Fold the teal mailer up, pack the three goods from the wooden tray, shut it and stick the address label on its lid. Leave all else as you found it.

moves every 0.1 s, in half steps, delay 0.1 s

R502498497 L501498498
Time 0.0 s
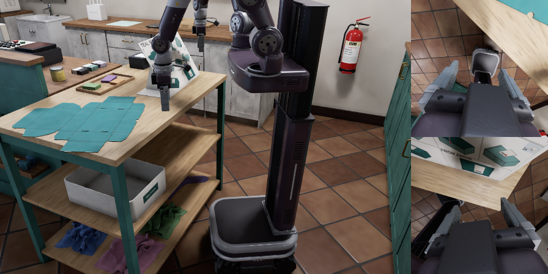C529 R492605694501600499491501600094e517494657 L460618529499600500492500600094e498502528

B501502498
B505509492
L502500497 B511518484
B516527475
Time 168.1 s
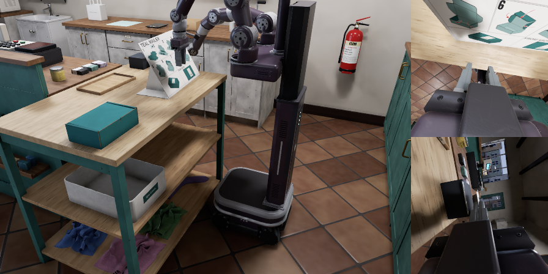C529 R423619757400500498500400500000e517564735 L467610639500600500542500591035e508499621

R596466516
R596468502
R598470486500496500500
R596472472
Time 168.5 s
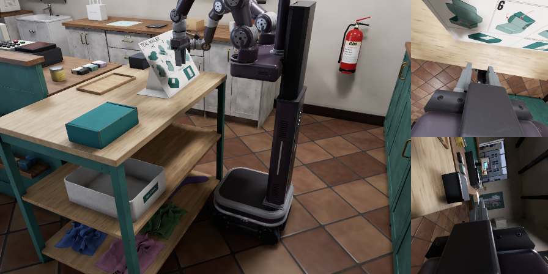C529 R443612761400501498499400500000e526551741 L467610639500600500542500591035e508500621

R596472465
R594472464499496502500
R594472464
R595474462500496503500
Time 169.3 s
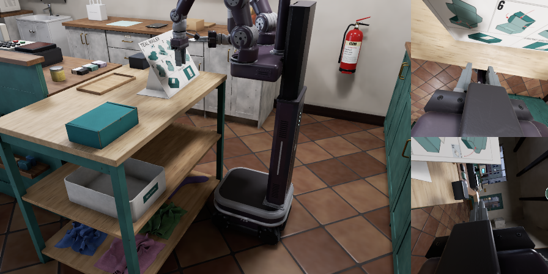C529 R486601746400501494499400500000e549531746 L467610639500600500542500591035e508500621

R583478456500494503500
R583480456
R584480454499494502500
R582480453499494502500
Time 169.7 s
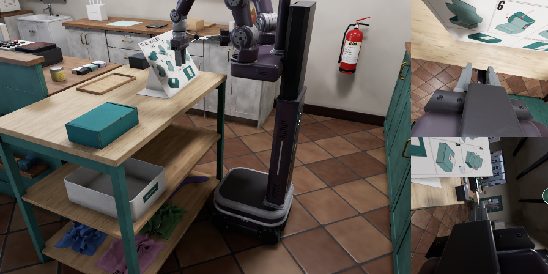C529 R502598739400501492499400499000e559529747 L467610639500600500542500591035e508500621

R577480457500494500500
R547488472
R516494487
hold
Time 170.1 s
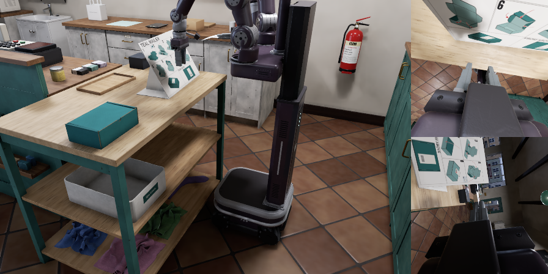C529 R516594731401501490499400500000e573526748 L467610639500600500542500591035e508500621

hold
hold
hold
hold
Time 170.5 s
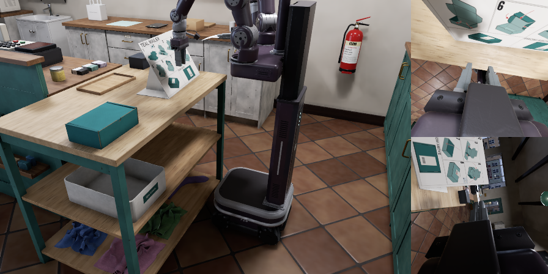C529 R516594731401501489499400500000e574526748 L467610639500600500542500591035e508500621

R504500498
hold
hold
hold
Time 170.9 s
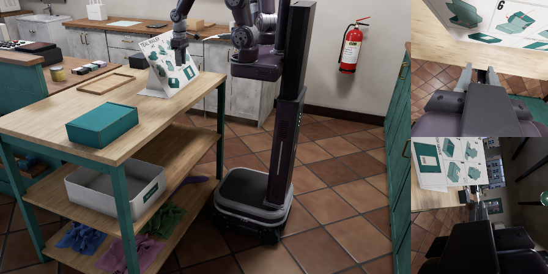C529 R517594731401501489499400500000e574526748 L467610639500600500542500591035e508500621

B500502500
B500507500
B499514500
B498522500
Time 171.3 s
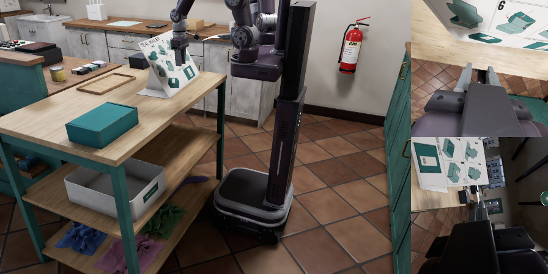C529 R516594730401500489500400500000e573526747 L467610639500600500542500591035e508500620

R499496492 B498530499
B498537499
B497543499
B497549500
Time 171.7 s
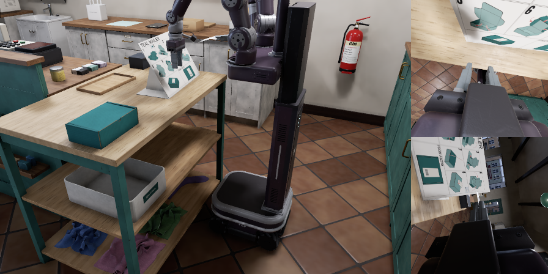C529 R512594719401501489499400500000e569526736 L463610627500600500542500591035e503500609

B497555499
B496560499
B496564499
B496568499
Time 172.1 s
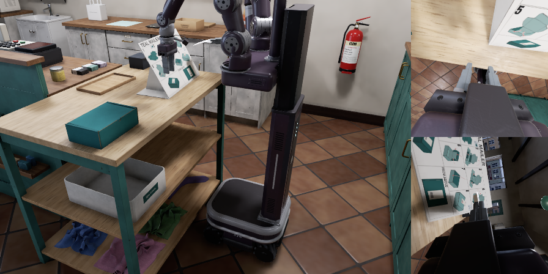C529 R504594697401501489499400500000e561526714 L454610606500600500542500591035e495500587

B496570499
B495572499
B495572499
B495572499
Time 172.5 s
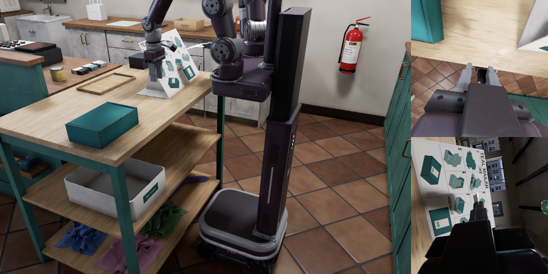C529 R493594670401501490499400500000e550526686 L443610578500600500542500591035e484500560

B496572499
B496571499
B496568499
B496564499
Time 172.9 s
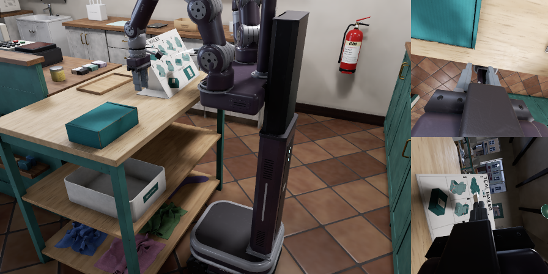C529 R481594637400501490499400500000e537526651 L430610546500600500543500590035e470500525

B496560499
B496556499
B497551499
B497545500
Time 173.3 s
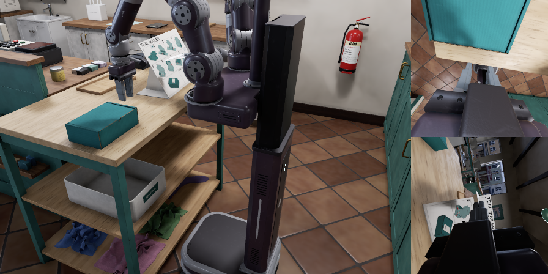C529 R472594614400501490499400500000e528526628 L421610523500600500543500590035e461500502

B497538500
B498530500
B499523499
B499516499
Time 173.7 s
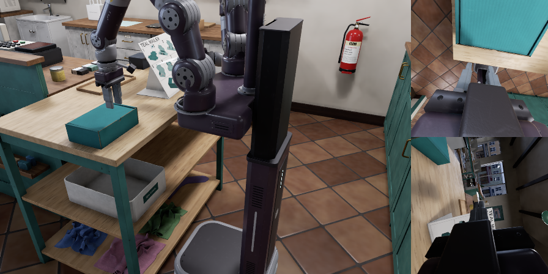C529 R466594600400501490499400499000e524526618 L416610510500600500543500590035e456500491

B499508500
hold
hold
hold
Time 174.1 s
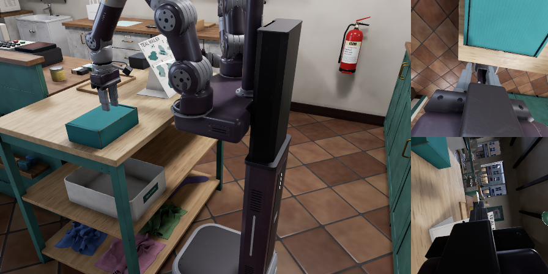C529 R465594597400501490499400500000e522526614 L414610506500600500543500590035e455500487

hold
hold
hold
hold
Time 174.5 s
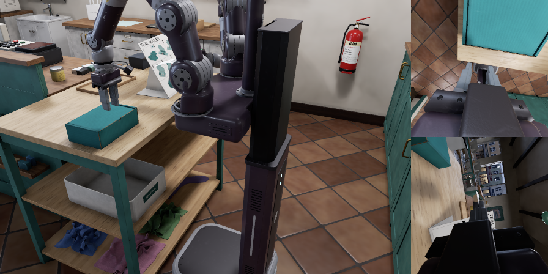C529 R465594597400501490499400500000e522526614 L414610506500600500543500590035e455500488

hold
R467512474498504499500
R434524448498506499500
R432526447500506497500
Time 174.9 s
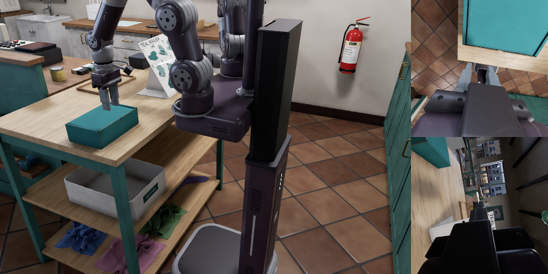C529 R462595596400501491499400500000e518528614 L415610507499600500543500590035e455500488

R444520461500504497500
R454516468500504497500
R459516468500504497500
R463514466498504499500
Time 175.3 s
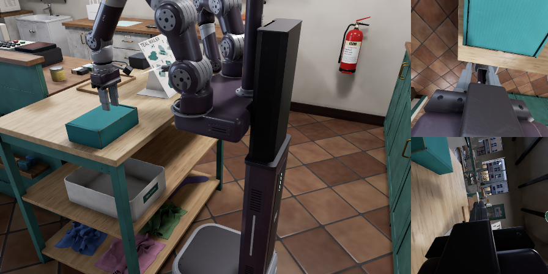C529 R449600587400503494497400501000e497533607 L414610506500600500543500590035e455500488

R465514463498504499500
R468514463500504497500
R466516459500504497500e444510424 Le500498500
R454520443e445510390 Le500498500
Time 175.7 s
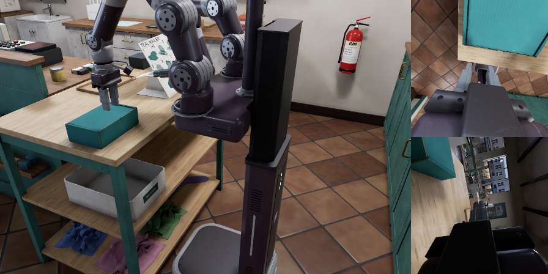C529 R441604579400504497496400502000e482537596 L414610506500600500543500590035e455500488

R439522427e453508366 Le500498500
R433522418498500499500e466506361 Le497498500
R431522417e475508372 Le497498500
R433522418
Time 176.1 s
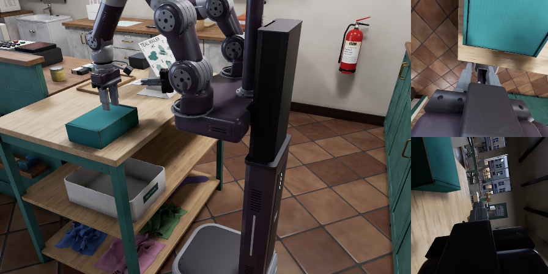C529 R429609566400505497495400502000e473539571 L414610506500600500543500590035e455499488

R436524418500502497500 L499498504
R445522422497500493500 L483498527
R455518424496500492500 L466500552
R460516428496500492500 L458500566
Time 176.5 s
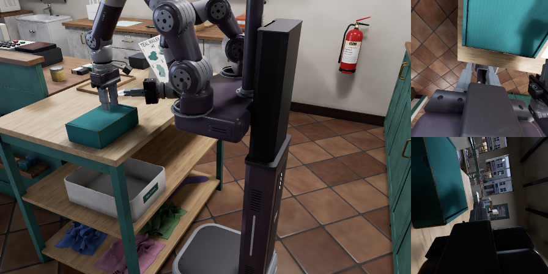C529 R414614547400507498493400504000e469542546 L411610510500600500543500590035e452501491

R467518433497500490500 L457500568
R483524448 L455498567
R497534466498500496500 L457498565
R507542483 L458500566
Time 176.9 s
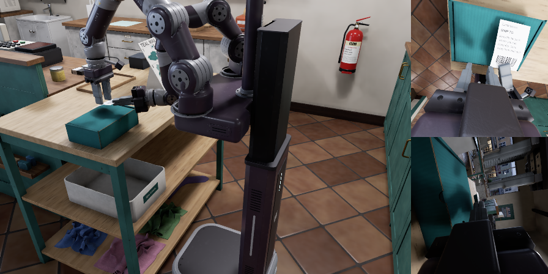C529 R408620534401511498489401505000e469545535 L401610524500600500543500590035e445508499

R511540491 L458502566
R510524497 L458510563502498501500
L462522557
L477546535
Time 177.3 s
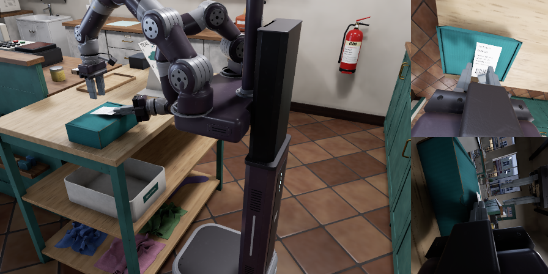C529 R409626532401512498488401506000e468551534 L393611536500600500542500591035e440515505

L492562514
L502544501
L503514500
hold
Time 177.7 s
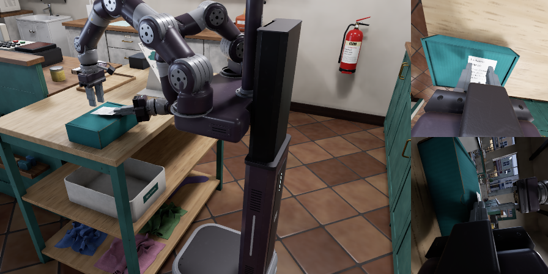C529 R409626532401512498488401506000e468551534 L389621541500600500542500591035e435523509

L503498500500500500500
hold
hold
hold
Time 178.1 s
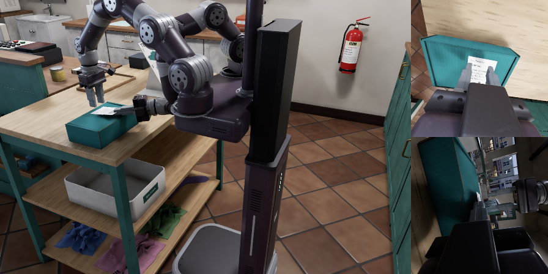C529 R409626532401512498488401506000e468551534 L389621541500600500542500591035e435523509

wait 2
R502498501 L502500501
hold
R502498501
hold
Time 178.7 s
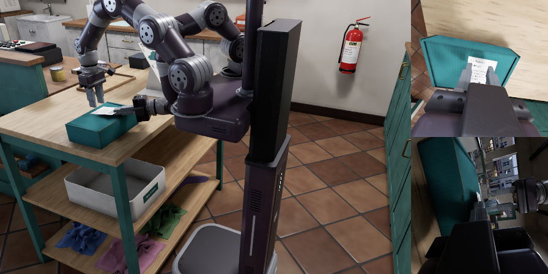C529 R409626532401512498488401506000e468551534 L389622541500600500542500591035e435523509

hold
L503516500
L503532500
L502532501
L502524501
